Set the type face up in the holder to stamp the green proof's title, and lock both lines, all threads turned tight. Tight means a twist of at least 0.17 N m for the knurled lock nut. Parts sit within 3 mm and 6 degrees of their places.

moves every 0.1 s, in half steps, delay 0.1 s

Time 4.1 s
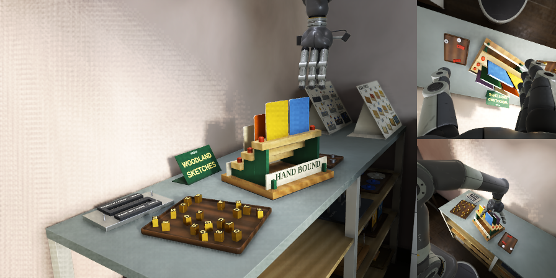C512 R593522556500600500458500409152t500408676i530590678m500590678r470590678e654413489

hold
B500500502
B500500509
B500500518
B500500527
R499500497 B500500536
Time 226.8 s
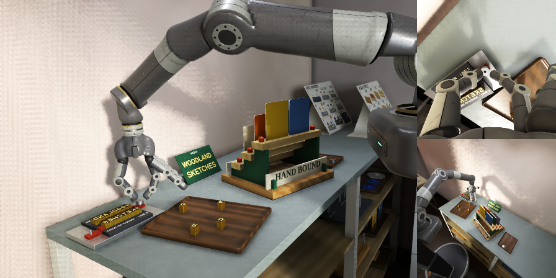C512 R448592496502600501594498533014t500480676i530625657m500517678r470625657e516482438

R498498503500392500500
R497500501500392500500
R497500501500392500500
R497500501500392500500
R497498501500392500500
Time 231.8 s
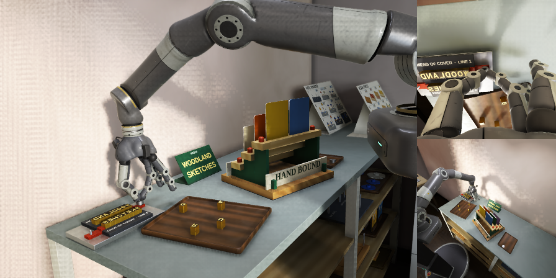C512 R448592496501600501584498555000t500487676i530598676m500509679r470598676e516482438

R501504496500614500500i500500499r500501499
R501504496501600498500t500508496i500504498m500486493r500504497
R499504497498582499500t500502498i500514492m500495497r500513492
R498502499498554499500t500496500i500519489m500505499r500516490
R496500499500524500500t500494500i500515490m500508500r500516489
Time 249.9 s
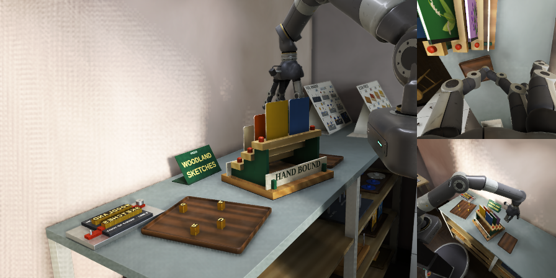C512 R575545595501600500439501579000t500488676i530605673m500510678r470595677e587453501

R393430492500446500500
R388434484500446500500
R386442477500448500500
R387452469500448500500
R386460459499446502500
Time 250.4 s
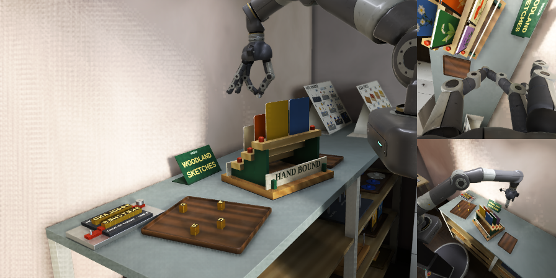C512 R541526591501600500406501534000t500488676i530605672m500510678r470594677e575456498

R388470445500448500500
R390484435500448500500
R394496425500446500500
R399506421498448499500
R401510418500448500500
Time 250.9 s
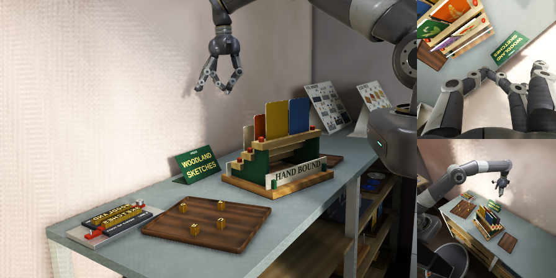C512 R511523572501600501402501483000t500488676i530605672m500510678r470594677e563452489

R403514415499448502500
R407518412499446502500
R410522412500446500500
R412528408500448500500
R416532406499448502500
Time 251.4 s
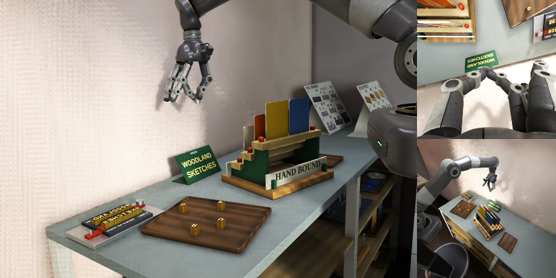C512 R488528550501600501420501440000t500488676i530605672m500510678r470594677e556449480

R420536404499446502500
R423538406500446500500
R424542405500448500500
R428546402500448500500
R433550401499448502500
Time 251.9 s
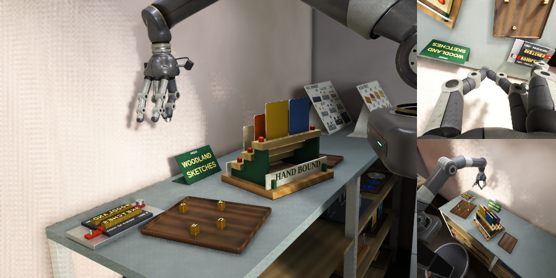C512 R466539524501600501460501408000t500488676i530605672m500510678r470594677e548449472

R435552402499448502500
R438552402500446500500
R439556400500446500500
R442558399501448503500
R446560400501448503500
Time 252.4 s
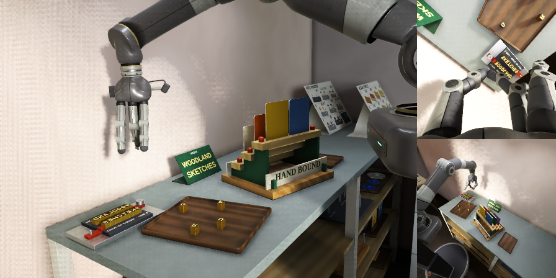C512 R446556493500600501516501401000t500488676i530605672m500510678r470594677e536457463

R449562402499446502500
R449566402500446500500
R451566400500448500500
R453566400499448502500
R458566403499450502500
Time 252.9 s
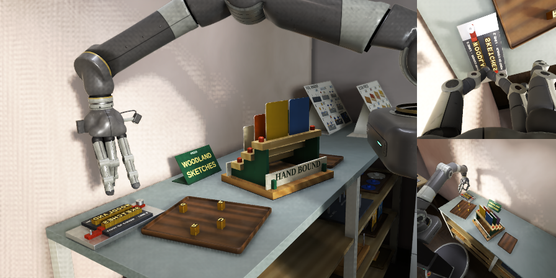C512 R434572469500600501559501419000t500488676i530605672m500510678r470594677e527467456

R465564415501454503500
R474554437501466503500
R485540461499480502500
R492524483499490502500
R498512496
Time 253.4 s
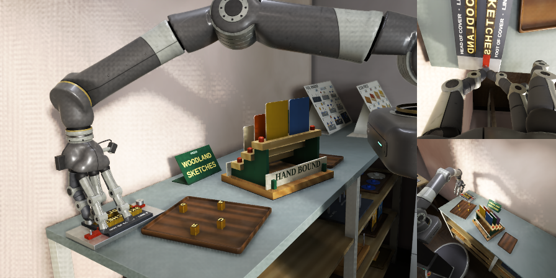C512 R426587451499600500582501442000t500488676i530605672m500510678r470594677e519481447

R500504500
R502504501
hold
hold
hold
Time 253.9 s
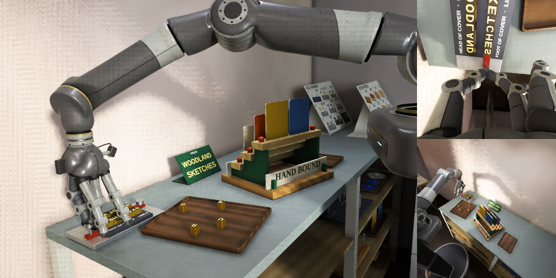C512 R426588451499600500582501443000t500488676i530605672m500510678r470594677e519482447

R502500501
R502504501
R500506500
R500506500
R500508500
R500508500
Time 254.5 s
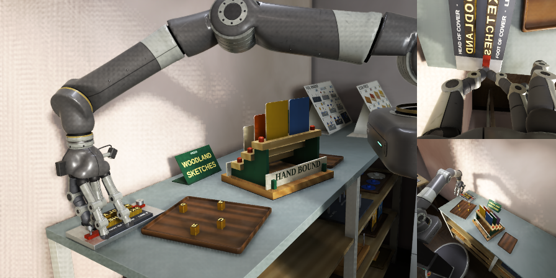C512 R426590451499600500582501443000t500488676i530605672m500510678r470594677e518483447

R500510500
R500510500
hold
hold
R500502500501526498500
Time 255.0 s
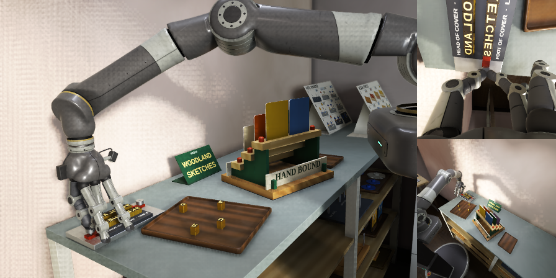C512 R426591451499600500582501443000t500488676i530605672m500510679r470594677e518484447

R498502499501558498500
R498502499500580500500
R498502499500594500500
R497502501500600500500
R497502501500602500500
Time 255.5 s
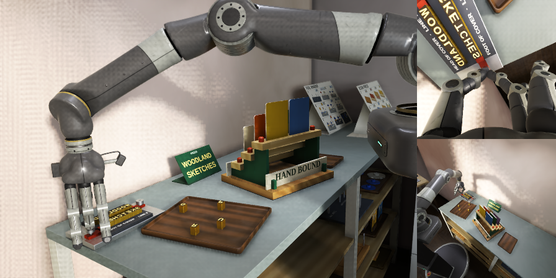C512 R426591450500600501529501404000t500488676i530605672m500510679r470594677e517484444

R497502501499602502500
R496502502499602502500
R496502502500602500500
R496502502500602500500
R496502502499602502500
